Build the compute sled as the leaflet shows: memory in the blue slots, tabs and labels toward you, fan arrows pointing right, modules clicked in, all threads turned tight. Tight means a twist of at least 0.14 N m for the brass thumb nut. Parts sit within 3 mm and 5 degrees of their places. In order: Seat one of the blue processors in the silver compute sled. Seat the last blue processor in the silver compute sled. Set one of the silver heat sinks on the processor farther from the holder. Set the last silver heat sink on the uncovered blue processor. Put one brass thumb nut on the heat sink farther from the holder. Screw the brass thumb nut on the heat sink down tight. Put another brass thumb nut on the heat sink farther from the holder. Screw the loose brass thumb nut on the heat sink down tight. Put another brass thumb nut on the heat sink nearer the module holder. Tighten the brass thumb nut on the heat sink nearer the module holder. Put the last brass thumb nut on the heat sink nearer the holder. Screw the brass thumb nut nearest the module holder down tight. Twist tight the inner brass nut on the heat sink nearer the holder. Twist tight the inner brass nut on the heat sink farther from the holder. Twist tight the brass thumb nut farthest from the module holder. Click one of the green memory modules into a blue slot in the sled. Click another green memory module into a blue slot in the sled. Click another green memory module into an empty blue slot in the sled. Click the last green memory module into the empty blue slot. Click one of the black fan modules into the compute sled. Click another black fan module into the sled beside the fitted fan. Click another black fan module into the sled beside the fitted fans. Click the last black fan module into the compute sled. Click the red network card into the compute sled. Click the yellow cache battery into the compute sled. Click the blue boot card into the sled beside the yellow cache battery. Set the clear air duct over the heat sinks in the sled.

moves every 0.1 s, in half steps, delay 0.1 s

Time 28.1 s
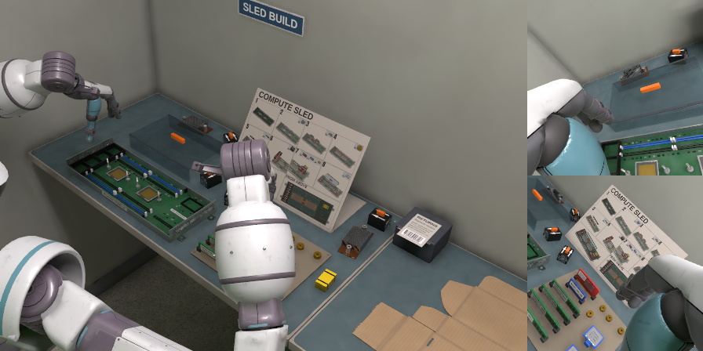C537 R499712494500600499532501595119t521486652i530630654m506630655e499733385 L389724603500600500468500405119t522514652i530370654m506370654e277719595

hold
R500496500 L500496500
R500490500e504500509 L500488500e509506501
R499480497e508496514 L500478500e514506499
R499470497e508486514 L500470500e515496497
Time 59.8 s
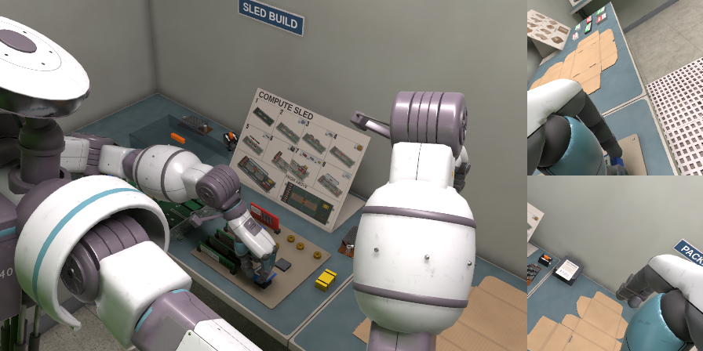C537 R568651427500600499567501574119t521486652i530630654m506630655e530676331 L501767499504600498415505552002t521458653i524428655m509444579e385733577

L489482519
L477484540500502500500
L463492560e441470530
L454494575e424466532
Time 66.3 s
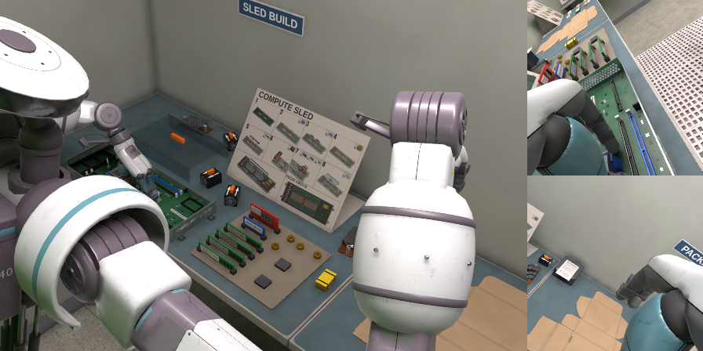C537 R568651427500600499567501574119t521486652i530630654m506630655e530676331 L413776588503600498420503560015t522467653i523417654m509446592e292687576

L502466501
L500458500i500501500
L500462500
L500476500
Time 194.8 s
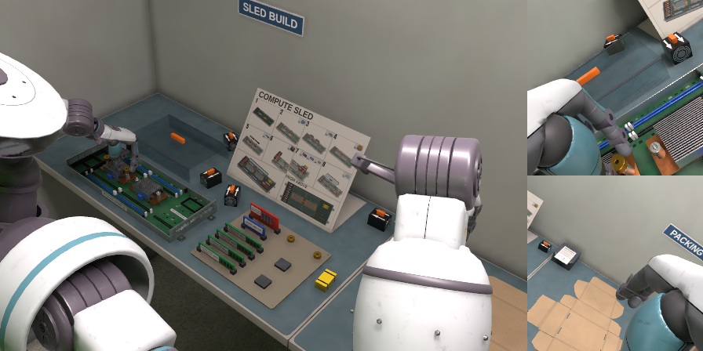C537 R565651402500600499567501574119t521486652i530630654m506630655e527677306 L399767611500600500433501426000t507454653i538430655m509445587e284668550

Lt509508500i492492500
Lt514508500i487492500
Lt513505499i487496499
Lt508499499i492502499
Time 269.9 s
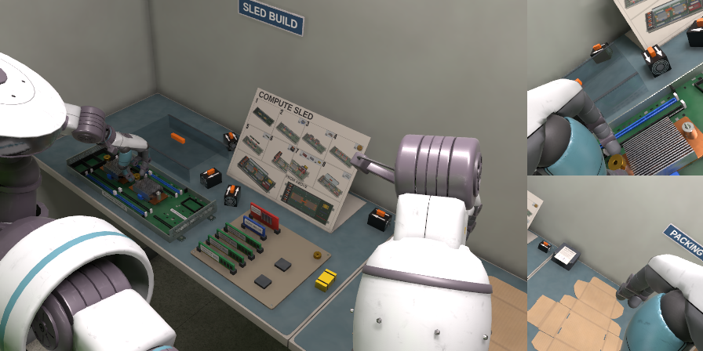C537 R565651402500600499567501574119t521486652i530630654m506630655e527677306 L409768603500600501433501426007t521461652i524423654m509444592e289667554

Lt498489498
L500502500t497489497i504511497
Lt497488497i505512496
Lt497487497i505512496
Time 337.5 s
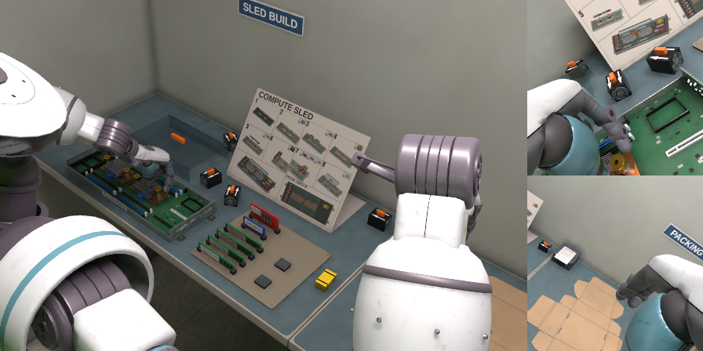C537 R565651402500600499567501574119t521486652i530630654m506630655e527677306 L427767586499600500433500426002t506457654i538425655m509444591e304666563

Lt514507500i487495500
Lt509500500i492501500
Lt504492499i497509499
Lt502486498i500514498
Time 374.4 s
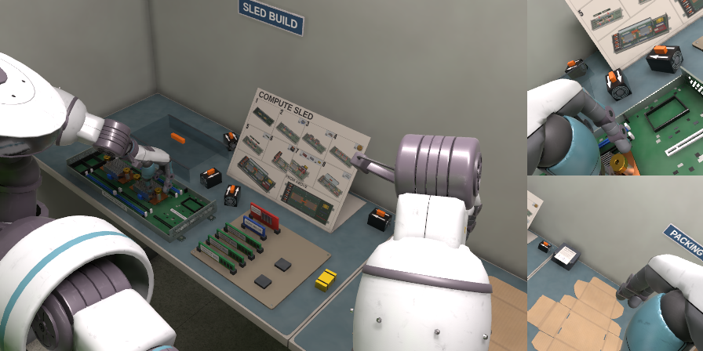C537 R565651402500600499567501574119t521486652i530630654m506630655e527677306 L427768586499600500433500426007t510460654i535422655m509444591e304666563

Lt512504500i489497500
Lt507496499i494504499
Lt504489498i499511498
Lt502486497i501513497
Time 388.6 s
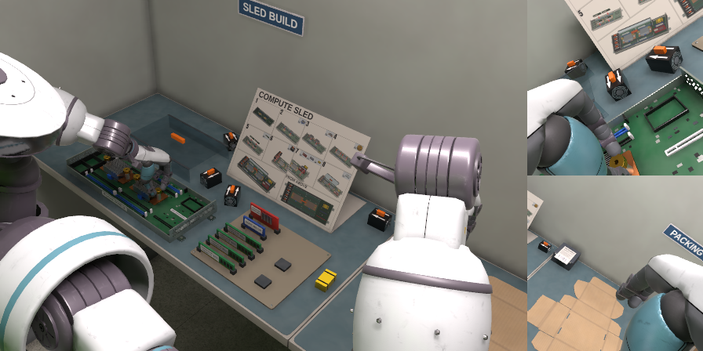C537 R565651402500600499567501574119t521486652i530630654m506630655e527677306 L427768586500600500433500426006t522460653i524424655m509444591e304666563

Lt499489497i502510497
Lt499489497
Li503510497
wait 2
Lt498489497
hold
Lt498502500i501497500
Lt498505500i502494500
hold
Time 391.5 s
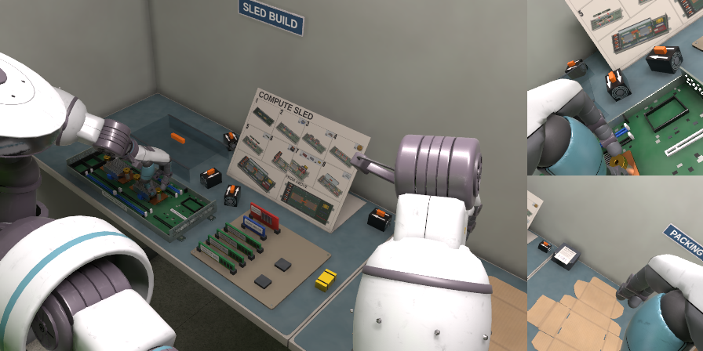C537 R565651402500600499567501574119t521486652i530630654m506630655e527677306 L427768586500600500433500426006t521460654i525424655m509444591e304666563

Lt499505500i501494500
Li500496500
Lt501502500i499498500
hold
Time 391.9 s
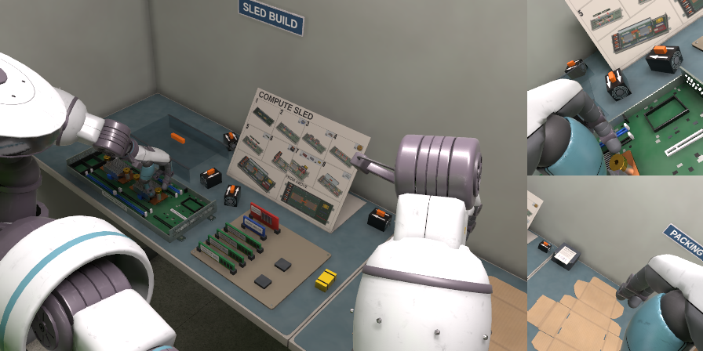C537 R565651402500600499567501574119t521486652i530630654m506630655e527677306 L427768586499600500433500426013t521465654i525418655m509444591e304666563

Li498500500
Lt499500500i499500500
Lt500501500i499500500m500502502
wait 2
L500492500
L500482500
L500468500
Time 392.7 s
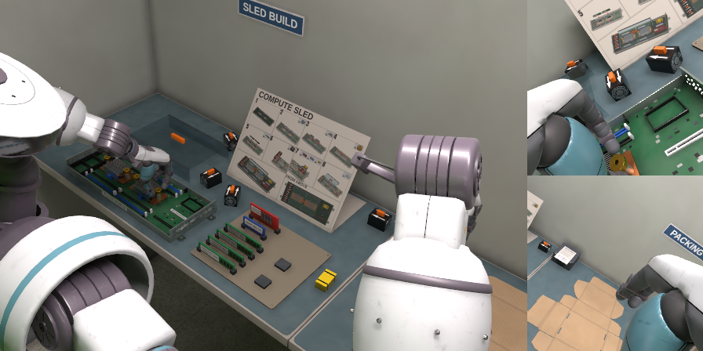C537 R565651402500600499567501574119t521486652i530630654m506630655e527677306 L427767586500600500433500426013t521466654i523418655m509446593e304666563

L500460500
L500462500
L500474500
hold
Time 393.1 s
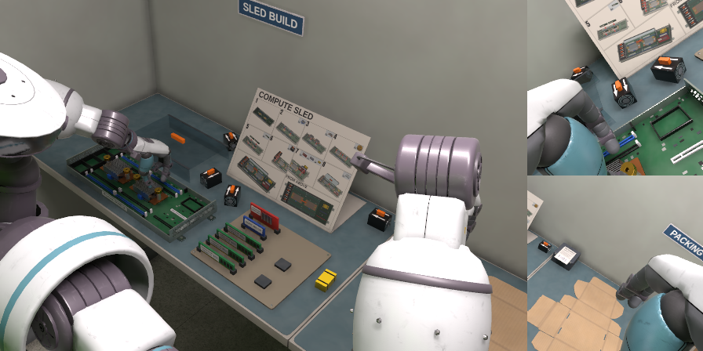C537 R565651402500600499567501574119t521486652i530630654m506630655e527677306 L427760586500600500433500426013t521466654i523418655m509446593e301664562

L500498500
hold
hold
hold
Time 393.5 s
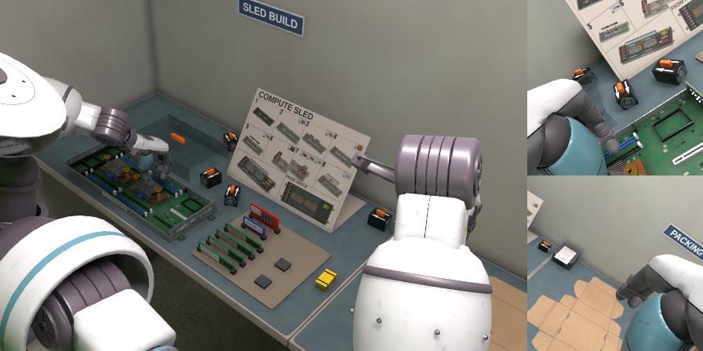C537 R565651402500600499567501574119t521486652i530630654m506630655e527677306 L427758586499600500433500426013t521466654i523418655m509446593e301664561

Lt500505501i499494501
Lt500516502i498484502
Lt500532501i498466501
Lt501536499i499462498
Lt501532496i501475497
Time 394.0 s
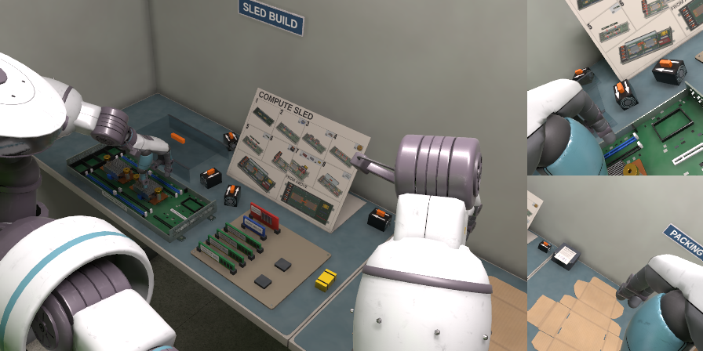C537 R565651402500600499567501574119t521486652i530630654m506630655e527677306 L427758586499600500433500426059t521495655i521385656m509446593e301664561

Li501486497
Li500494498
hold
hold
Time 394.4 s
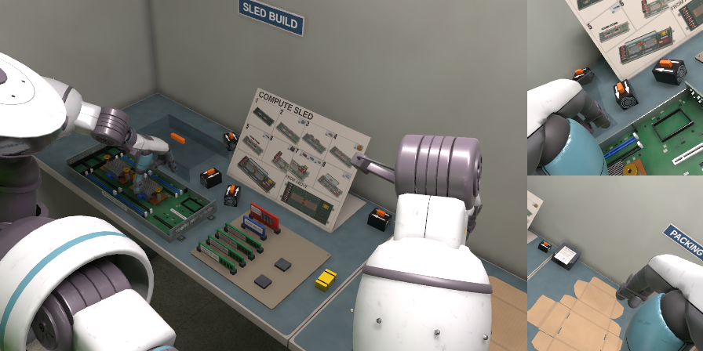C537 R565651402500600499567501574119t521486652i530630654m506630655e527677306 L427758586500600500433500426083t522513652i522373654m509446593e301664561

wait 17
L499502502501502498500t500492502i500502501
L498506503501504498500t500489502i500506501
L498506503500506500500t500487501i500509500
L498506503t499488500i500510500
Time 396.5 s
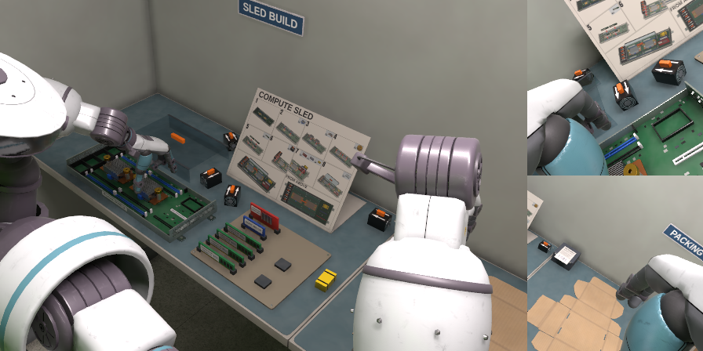C537 R565651402500600499567501574119t521486652i530630654m506630655e527677306 L427759587500600500432500427072t522505653i522379655m509446593e300665561

L498506503500504500500t499490500i500509500
L498508503500506500500t500490500i500509500
L497506505500506500500t500491498i500510497
L497508505500506500500t501490491i500510492
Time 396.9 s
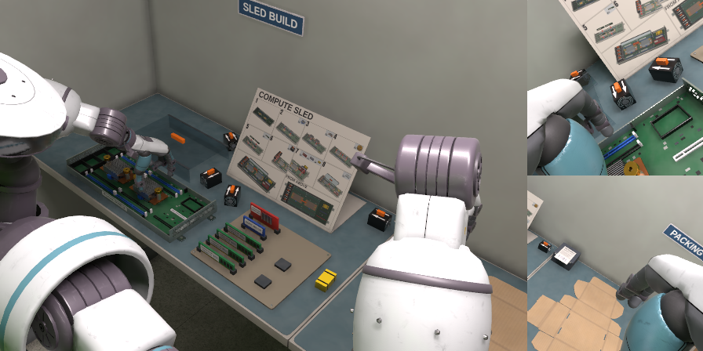C537 R565651402500600499567501574119t521486652i530630654m506630655e527677306 L427760587500600500429500429054t521493653i522390655m509446593e300665561

L496508502500506500500t501489485i501509487e500494500
L496510502500506500500t502490482i502509484
L497508505500508500500i503509488
L496510507500508500500t501494494i502509494
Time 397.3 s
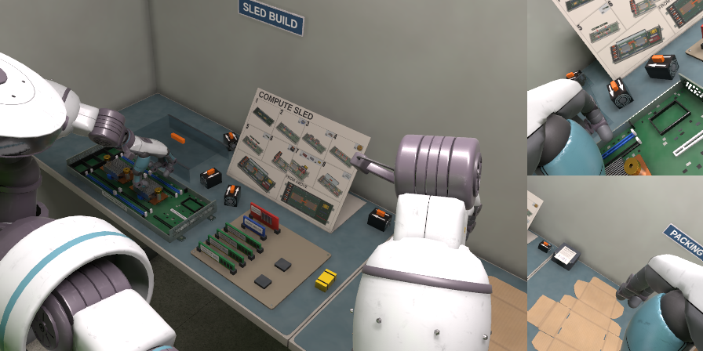C537 R565651402500600499567501574119t521486652i530630654m506630655e527677306 L426762588500600501425500433030t524477636i524407638m509446593e299664561

L497508505500506500500t500494499i501505499
L496508502500506500500t500497500i500504500
L498508503t500495500i500504500
L497508505500504500500t500502500
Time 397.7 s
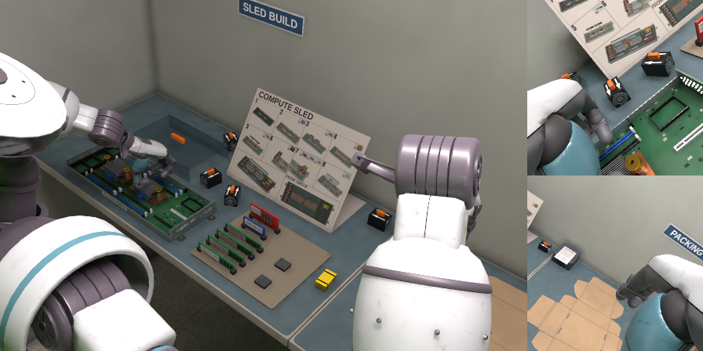C537 R565651402500600499567501574119t521486652i530630654m506630655e527677306 L425764589500600501422500437022t524472633i525413635m509446593e299664560

L498506503500506500500t501500499i501505499m500500497
L498504503t500499500i500501500m499500500
L498504503500504500500t500496500i500499500
L499504502t499500500i500499500m500500501
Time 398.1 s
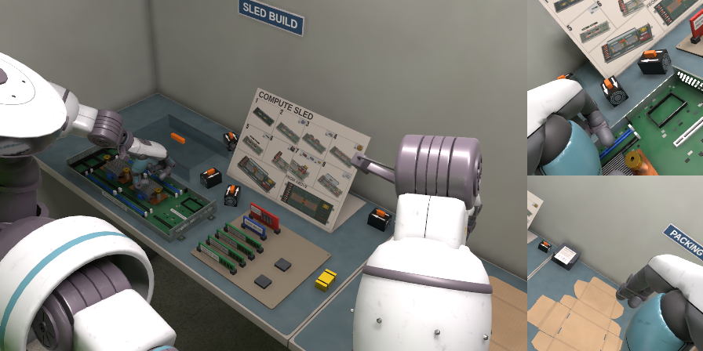C537 R565651402500600499567501574119t521486652i530630654m506630655e527677306 L425765590500600501420500440018t524470633i526418635m508446592e299665560

L499502502t500498500i500499500
L500502500498502499500t500498500
L500502500
hold
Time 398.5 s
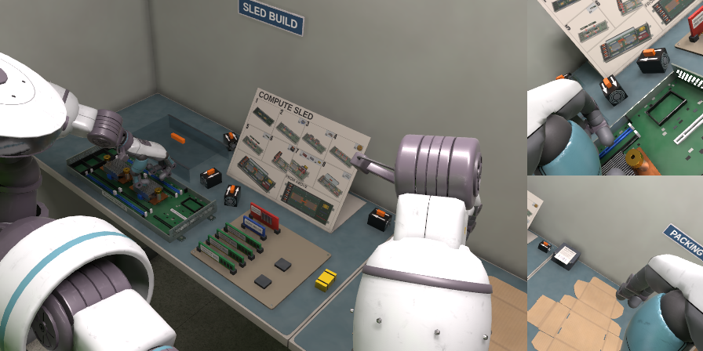C537 R565651402500600499567501574119t521486652i530630654m506630655e527677306 L425766590500600500419500441017t524468633i526417635m509446593e299665560

hold
L502506497502486501500
L505510491502470501500
L508512486502464501500
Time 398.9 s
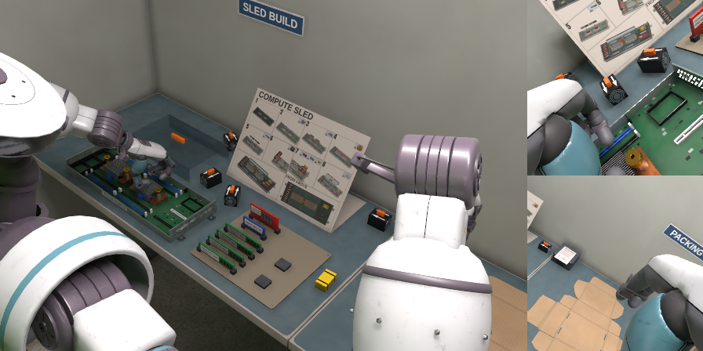C537 R565651402500600499567501574119t521486652i530630654m506630655e527677306 L425767590500600500422500438016t524467633i526416635m509446593e299665561

L510514487503462499500
L509516489501462498500e532506516
L505516491500464500500
L503512495500464500500
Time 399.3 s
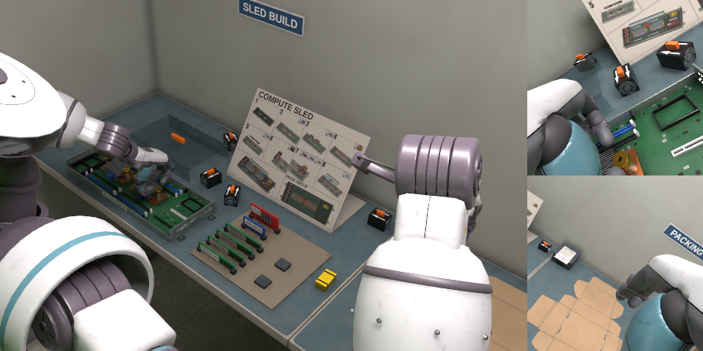C537 R565651402500600499567501574119t521486652i530630654m506630655e527676306 L426770588500600501442501419016t524467633i526416635m509446593e305668563

L500514496502464501500
L498510499502464501500
L498510499500466500500
L500506500500478500500e526500511
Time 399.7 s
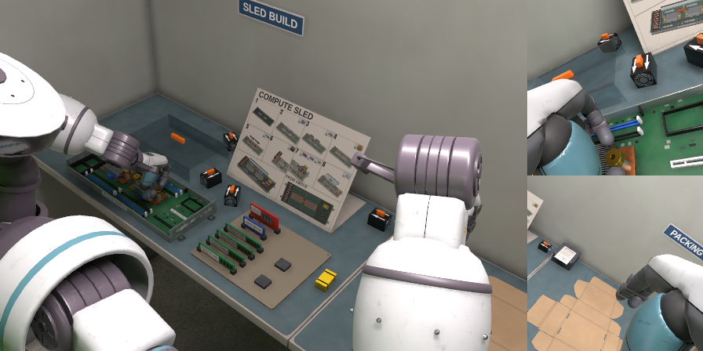C537 R565651402500600499567501574119t521486652i530630654m506630655e527676306 L426772587501600501466501406016t524467633i526416635m509446593e312670567

hold
hold
hold
L500498500499500502500t500499500i500501500
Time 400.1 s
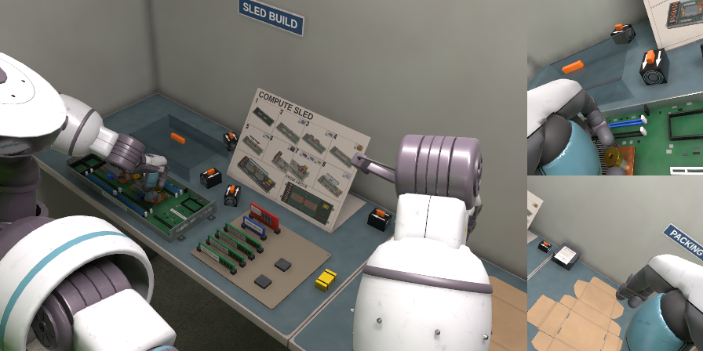C537 R565651402500600499567501574119t521486652i530630654m506630655e527676306 L426773587501600501476501403016t524467633i526416635m509446593e315670568

L501498498498500503500t500496500i500505500
hold
Lt500496500i500505500
Li500505500
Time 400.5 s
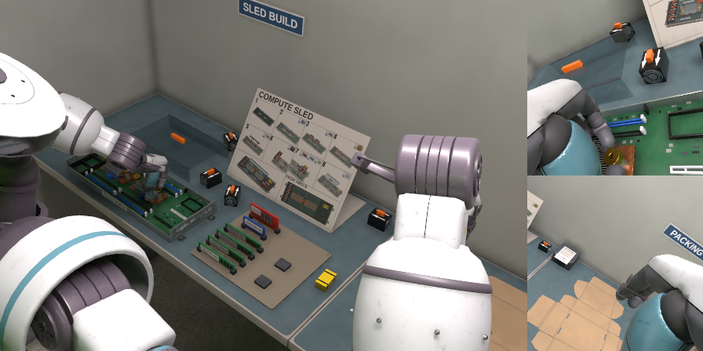C537 R565651402500600499567501574119t521486652i530630654m506630655e527676306 L426773587499600500476500403010t524464633i526421635m509446593e315670568

L500500500500504500500t500498500i501505500
L500500500500516500500t500498500i501505500
L500500500500528500500t500500499i500502499
L500500500498534499500t501493497i501508496m500500497
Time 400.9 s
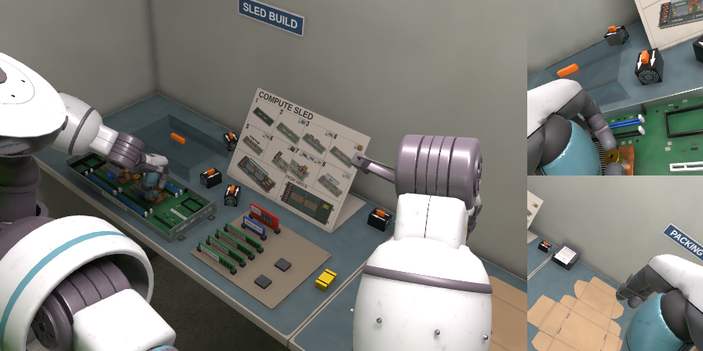C537 R565651402500600499567501574119t521486652i530630654m506630655e527676306 L427773587499600500465500406007t524463634i527424636m509446593e313669567

L500500500498536499500t501487493i502514492m500501496
L500500500498536499500t501485493i503516491m500500496
L500500500500536500500t501484493i504517491m500500496
L500498500500536500500m500500496e480488491
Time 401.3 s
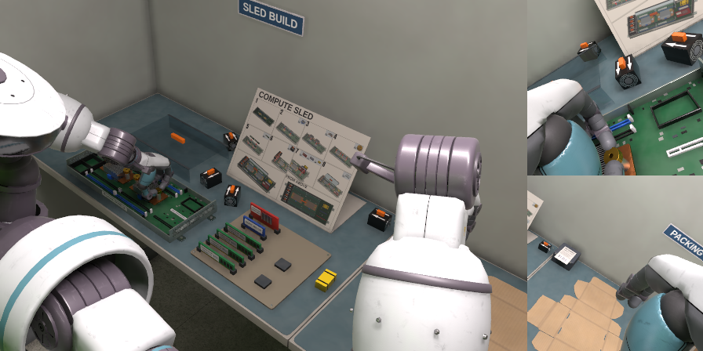C537 R565651402500600499567501574119t521486652i530630654m506630655e527677306 L427773587499600500444499417005t525461632i527425635m509446588e308669565

L502498501498536499500m500500496
L502500501498536499500m500500496
L501498503498536499500
L501498503498536499500m500500496
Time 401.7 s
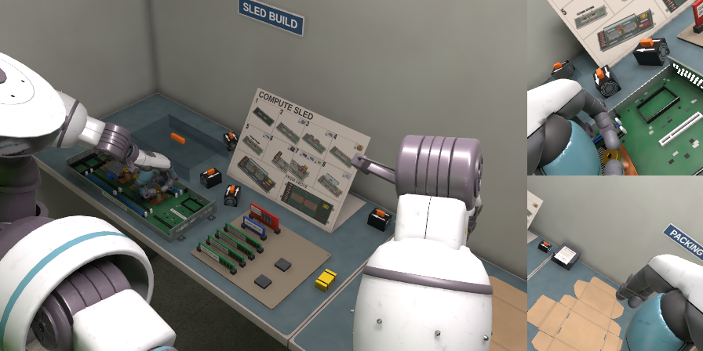C537 R565651402500600499567501574119t521486652i530630654m506630655e527676306 L427773587498600500424499435003t525460632i532427635m509446583e305667563

L501498503499536497500e485498494
L501498503499536497500
L501498503500536500500m500498498e497502498
L501500503500536500500
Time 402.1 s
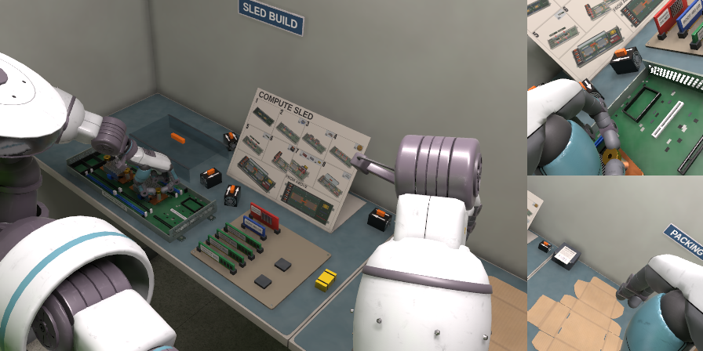C537 R565651402500600499567501574119t521486652i530630654m506630655e527677306 L427773587499600500409499458003t527460632i532426635m509446580e303666563

L501500503498534499500
L500498504498522499500
L500498507
hold
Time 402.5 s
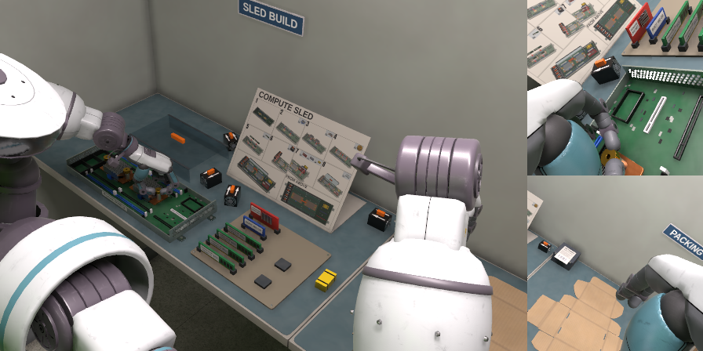C537 R565651402500600499567501574119t521486652i530630654m506630655e527677306 L427773586499600500403499477003t526459632i532428635m509444579e304665563

hold
L499502502500500500500
hold
Lt501486494
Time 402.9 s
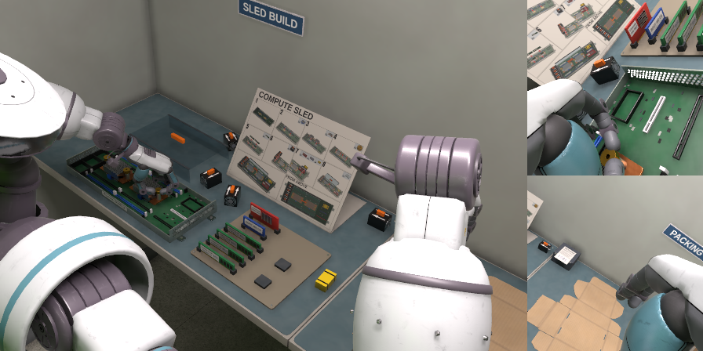C537 R565651402500600499567501574119t521486652i530630654m506630655e527677306 L427773586499600501403499477002t526459632i532428635m509444579e304665563

L500500504
L499500502500500500500
hold
Lt503484494i499517491
hold
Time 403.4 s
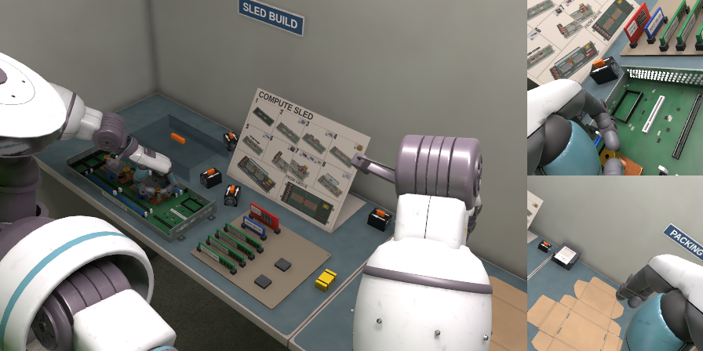C537 R565651402500600499567501574119t521486652i530630654m506630655e527677306 L427773586498600501403499477002t525459632i531428635m509444579e303665563

hold
hold
hold
Lt502488495i502512494
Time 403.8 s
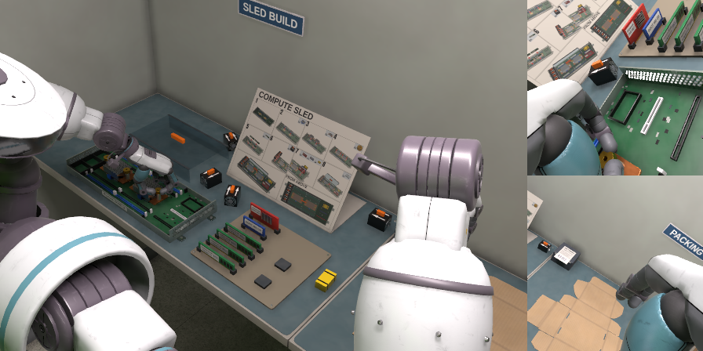C537 R565651402500600499567501574119t521486652i530630654m506630655e527677306 L428773585498600501403499478003t525459633i527428635m509444579e304665563

Lt501497499i501504499
Lt500501500i500499500
L496502507
Lt500501500
Lt500501500i499500500
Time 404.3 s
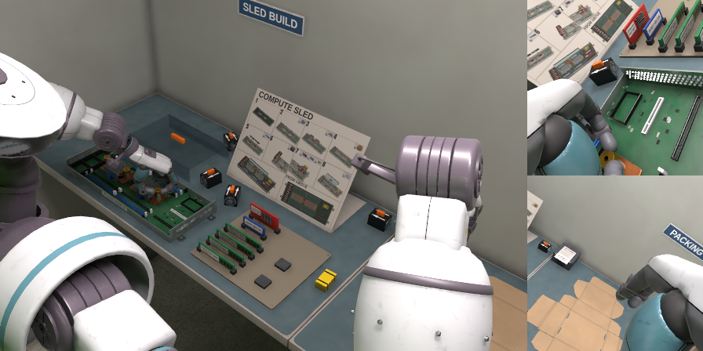C537 R565651402500600499567501574119t521486652i530630654m506630655e527677306 L428773585499600501403499477005t525461633i527426636m509444579e304665563

Lt500504500i499497500
L497502505t500508500i499491499m500501505
Lt499509501i498488499m500500507
Lt500504500m500500507
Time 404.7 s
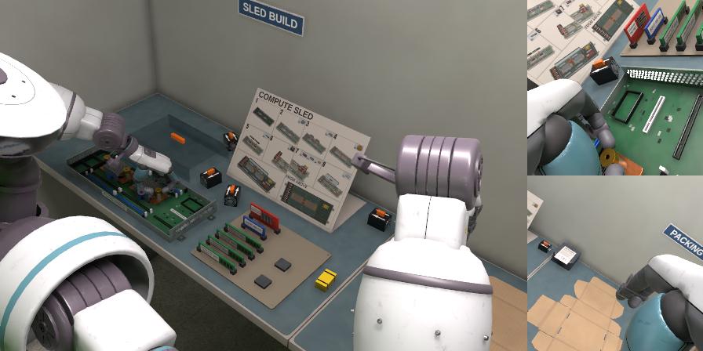C537 R565651402500600499567501574119t521486652i530630654m506630655e527677306 L427773586499600501403499477013t525466633i526420635m509445581e303665563

Lt499500500i500498500m500500507
Lt500498500i500502500m500501506
Lm500501506
hold
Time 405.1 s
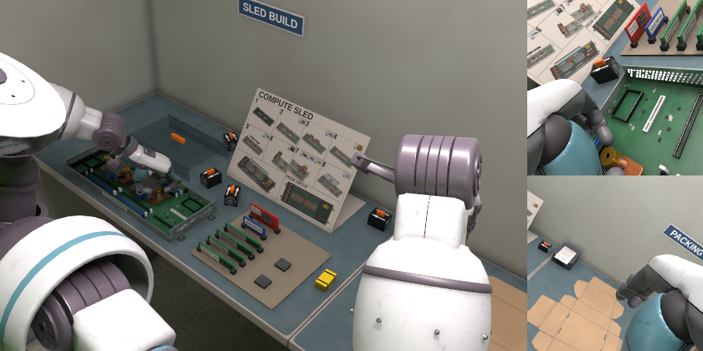C537 R565651402500600499567501574119t521486652i530630654m506630655e527677306 L427773586499600501403499477017t524468633i525416635m509445591e303665563

hold
L500498504498484499500
L500498507498468499500
L500498504500464500500
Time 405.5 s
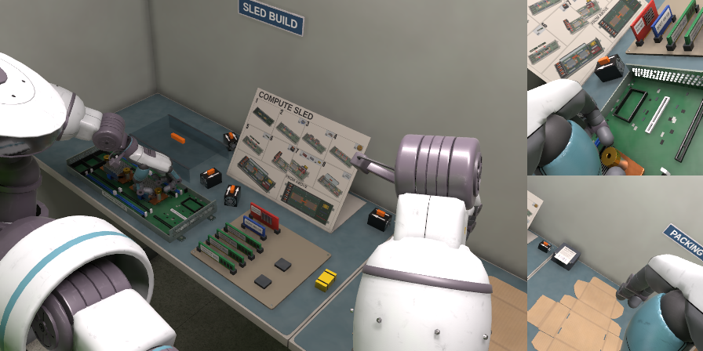C537 R565651402500600499567501574119t521486652i530630654m506630655e527677306 L427773587499600500406499466016t524467633i525416635m509446593e303666562

L500498500500464500500
L498500499500464500500
L498500499502464501500
L498500499502464501500
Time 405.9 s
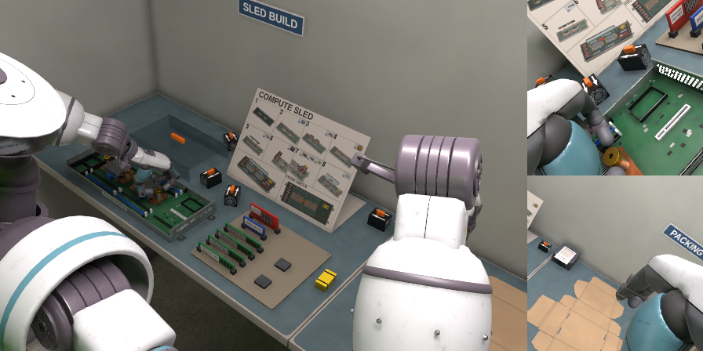C537 R565651402500600499567501574119t521486652i530630654m506630655e527677306 L427773587499600499417498444016t524467633i525416635m509446593e302669562

L500500500503466499500e509504505
L500500500503466499500
L501498498500464500500
L501500498500464500500
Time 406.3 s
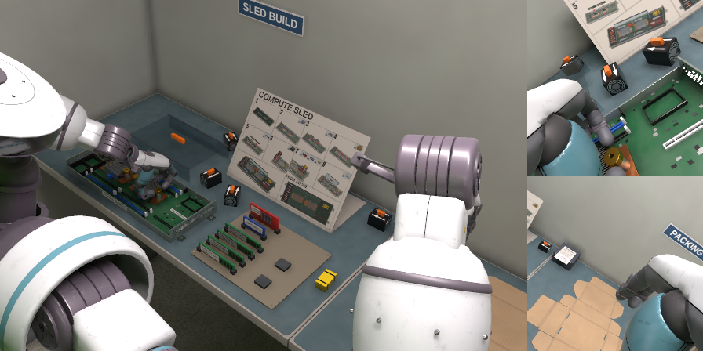C537 R565651402500600499567501574119t521486652i530630654m506630655e527677306 L427773587499600500437499422016t524467633i525416635m509446593e305671563

L499502497502464501500
L498500499502464501500
L500500500502466501500e531502514
L501500498501466503500
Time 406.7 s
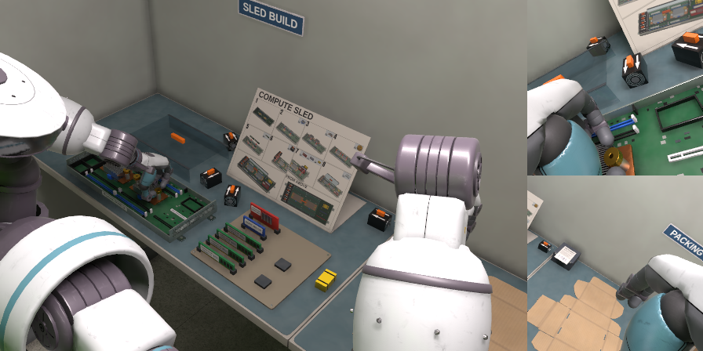C537 R565651402500600499567501574119t521486652i530630654m506630655e527677306 L426773587500600500458500409016t524467633i525416635m509446593e308672565

L501500498501468503500
L499502497499480502500
hold
hold
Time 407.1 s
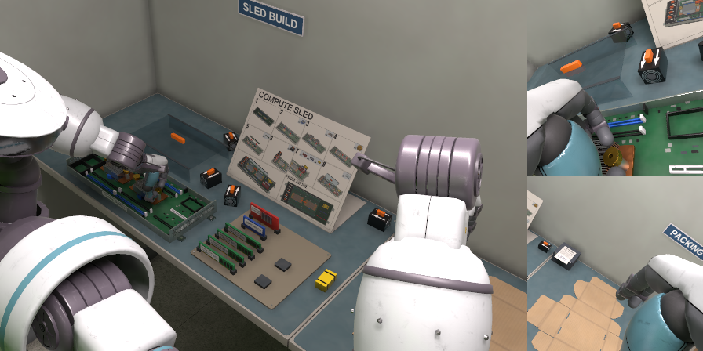C537 R565651402499600499567501574119t521486652i530630654m506630655e527676306 L427773586499600499476499403016t524467633i525416635m509446593e313673567

hold
L500502500501500498500i500501500
Lt500497500i501505500
L499500502t500496500
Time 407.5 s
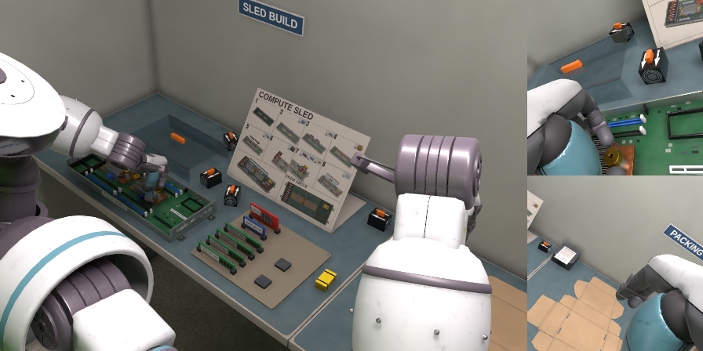C537 R565651402500600499567501574119t521486652i530630654m506630655e527677306 L427773587500600500476500403015t524467633i526418635m509446593e313673567

L499500502t500496500i501505500
Li500505500
L500500500500502500500t500498500
L500500500500514500500t499498500i500505501
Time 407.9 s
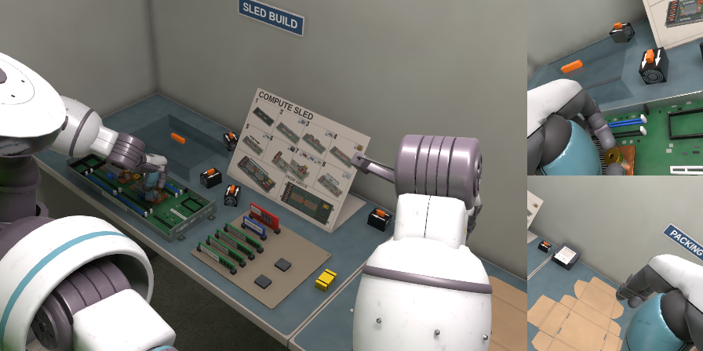C537 R565651402500600499567501574119t521486652i530630654m506630655e527676306 L426773587500600500475500403008t524463634i526423635m509446593e313673567

L500500500500528500500t500499499i501502499
L500500500500534500500t501493496i502508495m500500497
L500500500500536500500t502487493i503513492m500501496e474488489
L502500501500536500500t501486493i502515492
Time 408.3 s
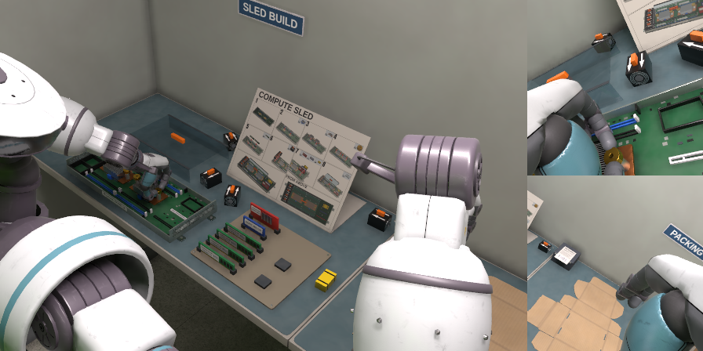C537 R565651402500600499567501574119t521486652i530630654m506630655e527677306 L426773587499600500453500412005t525461632i527425635m509446590e308672565

L502498501501536498500t501485494i503516492m500500496
L502498501499536497500m500500496
L503498499498536499500i503516492m500500496
L503500499500536500500m500500496
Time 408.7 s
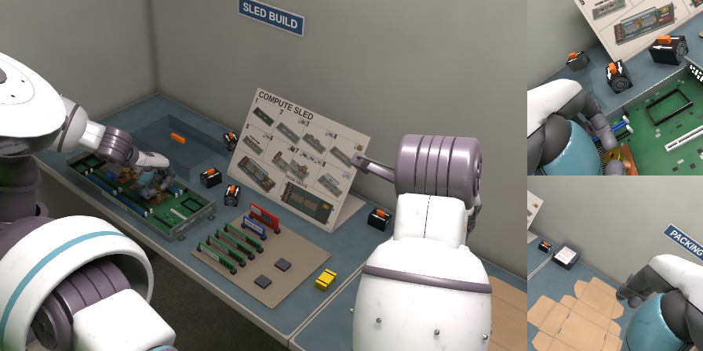C537 R565651402500600499567501574119t521486652i530630654m506630655e527677306 L427773587500600501434500425004t527461633i528426635m509446586e304671563

L503500499500536500500
L503500499498536499500t499485493m500500496
L503500499498538499500e500484500
L503500499500538500500i503517491m500499497
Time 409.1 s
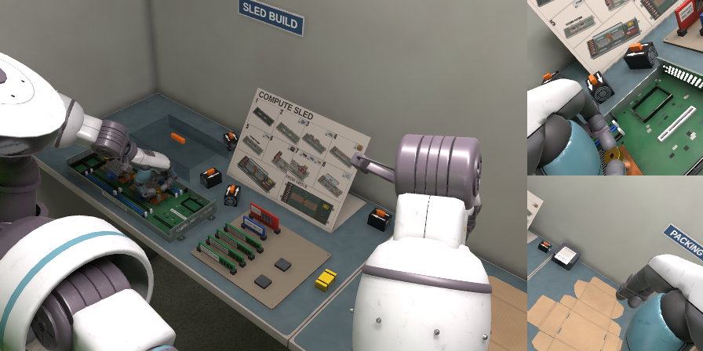C537 R565651402500600499567501574119t521486652i530630654m506630655e527677306 L427773587500600500416500445005t527461633i527425635m509446582e302669562

L503500499500536500500
L503500499500536500500
L503500499500534500500e503500502
L502500501500522500500
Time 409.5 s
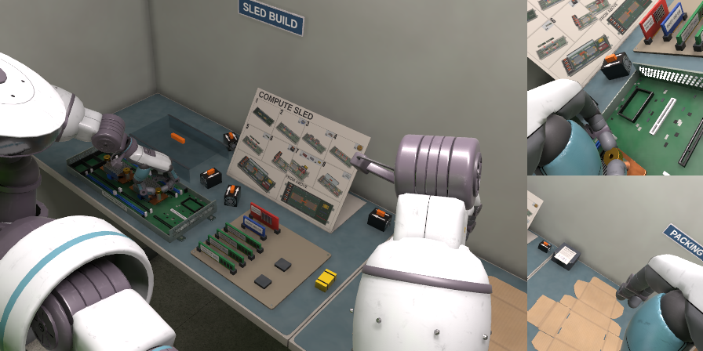C537 R565651402500600499567501574119t521486652i530630654m506630655e527677306 L427773587499600501405500469005t528461633i526425635m509445579e303666562

hold
hold
hold
L500500500
hold
